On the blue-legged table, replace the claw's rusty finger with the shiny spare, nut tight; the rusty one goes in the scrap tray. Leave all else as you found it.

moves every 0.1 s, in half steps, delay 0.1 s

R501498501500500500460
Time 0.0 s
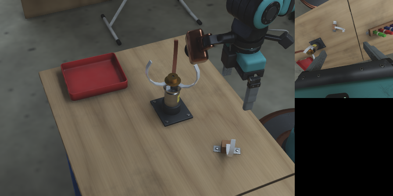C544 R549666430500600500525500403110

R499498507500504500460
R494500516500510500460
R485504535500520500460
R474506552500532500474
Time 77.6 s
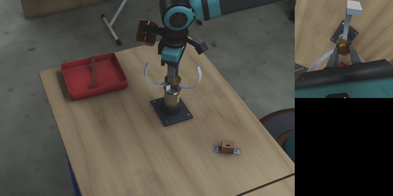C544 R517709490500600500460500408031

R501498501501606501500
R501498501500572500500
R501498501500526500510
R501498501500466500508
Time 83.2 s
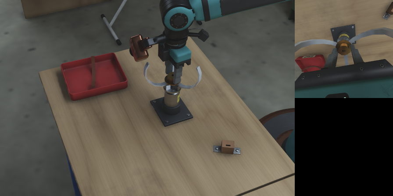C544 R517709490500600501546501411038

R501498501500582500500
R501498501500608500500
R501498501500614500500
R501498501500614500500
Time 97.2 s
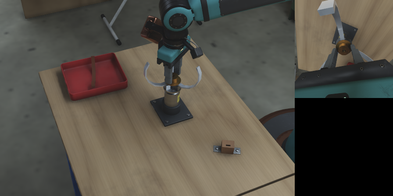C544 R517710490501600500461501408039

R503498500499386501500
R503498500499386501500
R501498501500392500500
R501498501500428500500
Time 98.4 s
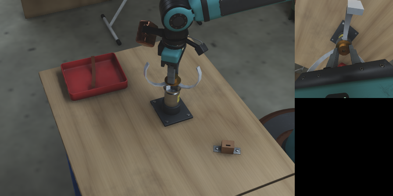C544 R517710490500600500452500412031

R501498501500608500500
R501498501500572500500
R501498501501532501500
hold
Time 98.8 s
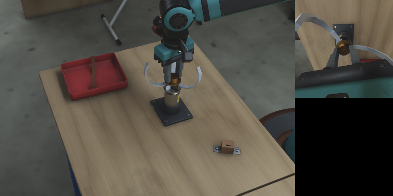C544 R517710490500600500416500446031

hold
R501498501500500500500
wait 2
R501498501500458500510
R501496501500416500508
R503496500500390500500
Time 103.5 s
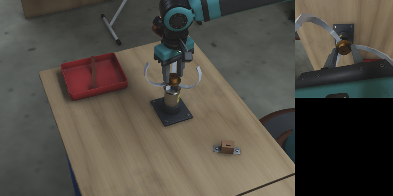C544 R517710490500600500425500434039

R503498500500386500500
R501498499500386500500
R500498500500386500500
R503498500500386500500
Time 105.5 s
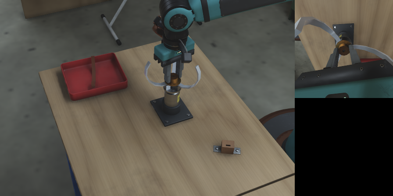C544 R517710490500600500415500447031

R501498501500418500508
R501498501500390500500
R503496500500386500500
R503496500499386501500
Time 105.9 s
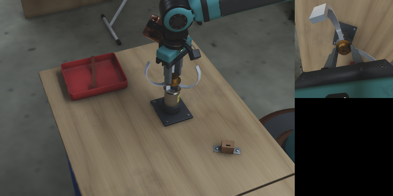C544 R517710490500600500453501412039

R501496499499386501500
R503498500500386500500
R501498499500392500500
R501498501500428500500
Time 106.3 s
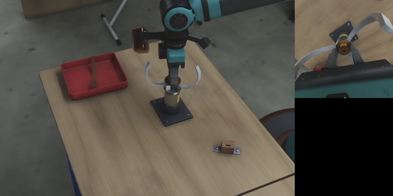C544 R517710490500600501526500403039

R501498501500474500461
R501498501500534500500
R501498501499580501500
R501498501499608501500
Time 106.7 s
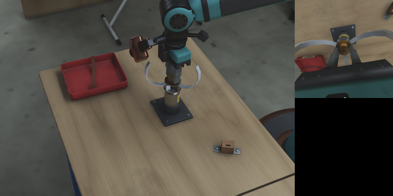C544 R517710490500600500533500406031

R501498501500616500500
R501498501500616500500
R501498501500614500500
R501498501500614500500
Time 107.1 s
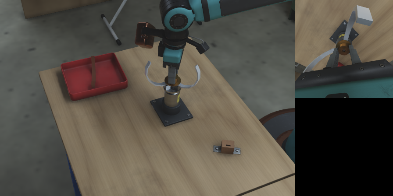C544 R517710490500600500469500405031

R501498501500608500500
R501498501500572500500
R501498501500526500510
R501498501500466500508
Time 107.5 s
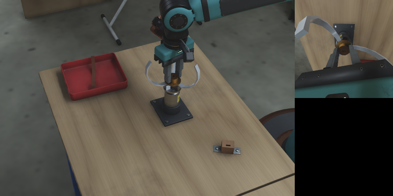C544 R517710490500600500417500444031

R501498501500420500500
R501498501500392500500
R501498501500384500500
R503498500500384500500
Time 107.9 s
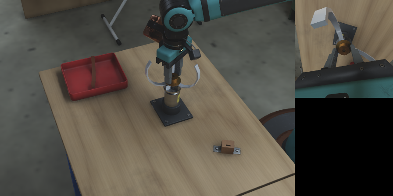C544 R517710490500600500444500417039

R503498500500386500500
R503498500499386501500
R501498499499394501500
R501498499500428500500
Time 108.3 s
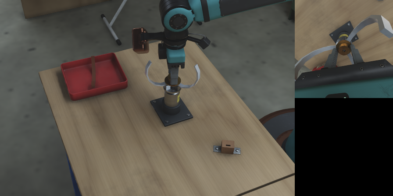C544 R517710490500600500517500401039

R501498499500472500461
R501498501500516500500
R501496501499546501500
R501496501500562500500
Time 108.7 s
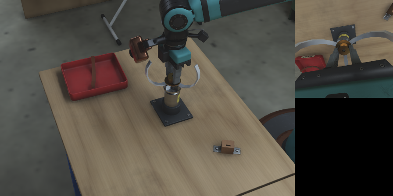C544 R517710490500600500539500408031

R503496500500566500500
R503496500500566500500
R503496500500566500500
R503496500500568500500
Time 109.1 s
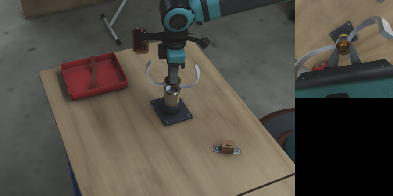C544 R517710490500600500504500400030

R503496500500564500500
R503498500500490500500
hold
hold
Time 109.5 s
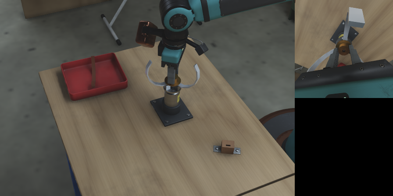C544 R517710490500600500483500402031

hold
hold
R500498500500512500500
R500498500501526501500
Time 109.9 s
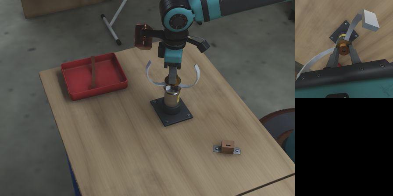C544 R517710490500600500486500401031

R500498500501536501500
R500498500501536501500
R500498500500526500500
hold
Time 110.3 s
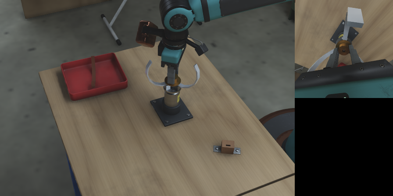C544 R517710490500600500468500405031

R503498500
hold
hold
R503498500500502500513
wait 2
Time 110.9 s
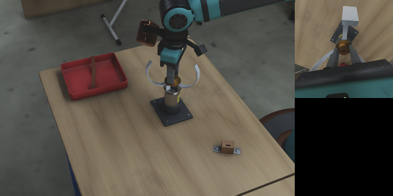C544 R517710490500600500465500406040

hold
R503492500
R503484500
R501464499
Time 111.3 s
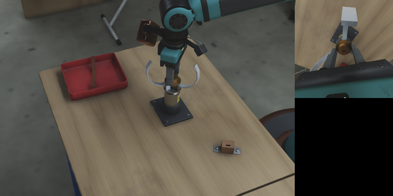C544 R517710490500600500464500407044

R500438500
R500408500
R503384500
R503374500
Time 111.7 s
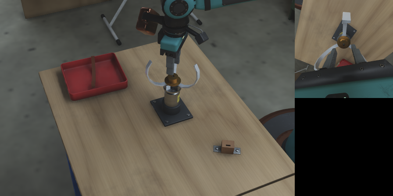C544 R517697490500600500464500407044

R503378500
R503400500
R503428500500500500500
R503458500
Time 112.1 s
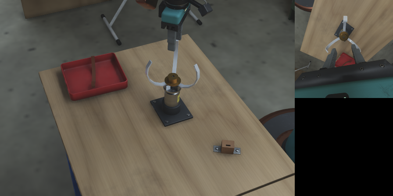C544 R517676490500600500464500407044

hold
hold
hold
hold
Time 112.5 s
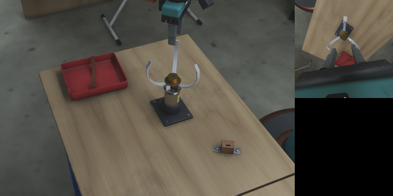C544 R517673490500600500464500407044

hold
hold
hold
hold
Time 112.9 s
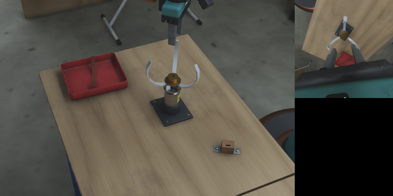C544 R517673490500600500464500407044

hold
hold
hold
hold
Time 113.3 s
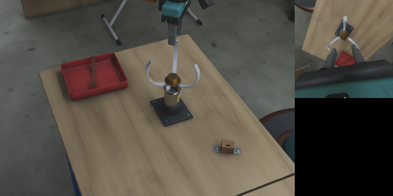C544 R517673490500600500464500407044

done
